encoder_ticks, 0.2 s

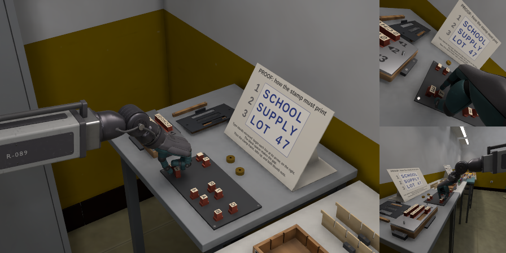R joints -6 81 21 -7 -44 13, 652 69 33, 0 1 -100, 100 -5 0, 8, tips 15 29 122, 15 66 123, 6 37 87, -8 31 78, -18 32 70. Torso joints 693. Base. Camera 237 -1026 963, 32 76 -56, 91 -41 -4
1974,2968,21,1967,1544,2192,8,15,29,122,15,66,123,6,37,87,-8,31,78,-18,32,70,693,0,0,2048

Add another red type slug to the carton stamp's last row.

1975,2964,21,1968,1547,2192,7,15,30,122,15,66,123,6,37,87,-9,31,78,-18,32,71,693,0,0,2048
